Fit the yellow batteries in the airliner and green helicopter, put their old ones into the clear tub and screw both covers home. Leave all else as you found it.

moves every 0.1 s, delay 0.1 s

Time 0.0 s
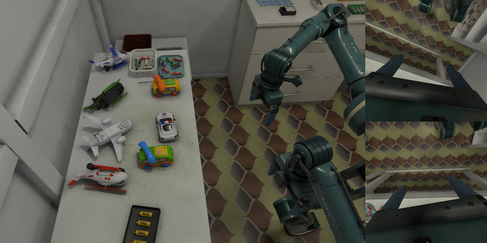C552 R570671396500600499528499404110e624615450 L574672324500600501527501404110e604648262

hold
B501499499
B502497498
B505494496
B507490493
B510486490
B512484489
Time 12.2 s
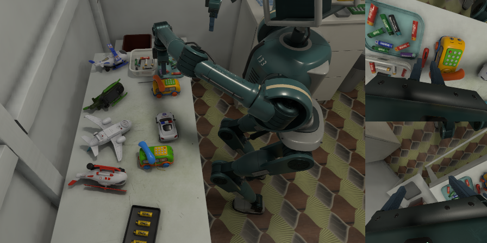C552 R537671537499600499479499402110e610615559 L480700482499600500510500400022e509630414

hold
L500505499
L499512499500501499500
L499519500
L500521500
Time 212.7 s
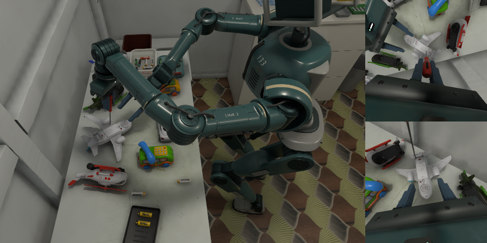C552 R447690408432562461434470569058e524636491 L440659393483598495460489409017e505626349

R500484500e500483500 L500484500e500482500
R500490500e500490500 L500490500e500489500
Le500497499
L500500500
hold
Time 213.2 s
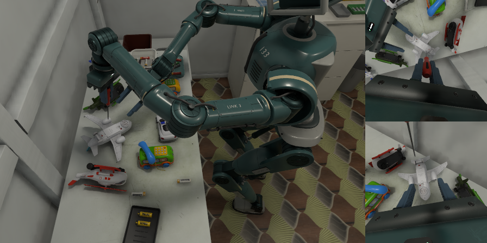C552 R447684408432562461433470568058e524631491 L441653393483598495460489409017e505621349

hold
hold
B501498498
B503492494
R500500501 B506484488
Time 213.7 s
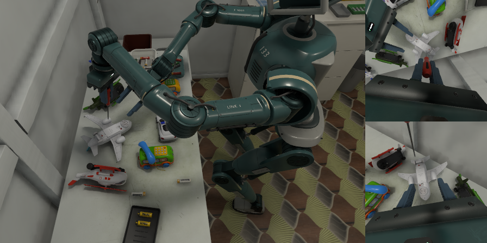C552 R447684409432562461434470569058e524631493 L440653395483598495460489409017e504621352

B509477482
B511473479
B511470477
B511470477
B510474479
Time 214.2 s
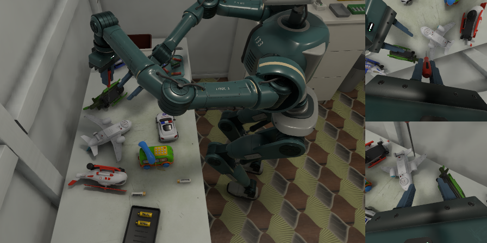C552 R444684436429562466439470574058e527631515 L436653422483598497453489412017e496621375

B508479484
B505486489
hold
hold
hold
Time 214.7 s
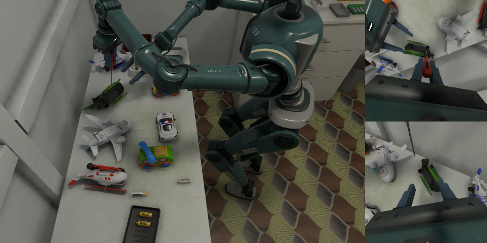C552 R443684452428562469442471576058e530631525 L435653438483598497449488415017e493621386

hold
hold
hold
hold
R498495502501499501500
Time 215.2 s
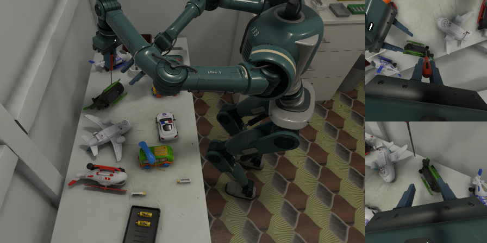C552 R443684451428562469442470576058e530631524 L435653437483598497449489415017e493621386

R496490505502497502497
R493488508505492506500
R490489511510486511500
R489497512513483515497
R489507512513482516500
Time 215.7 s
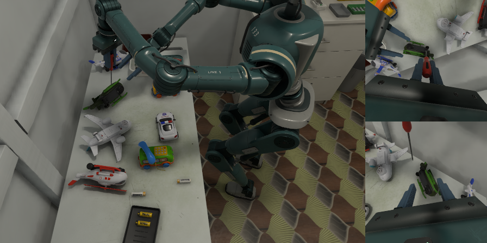C552 R439679455425556464436455562052e530629528 L435653437483598497449489415017e493621386

R491517511509487511497
R493521509505493506500
R496518505502497503497
R499512502501499501500
R500506500500500500497
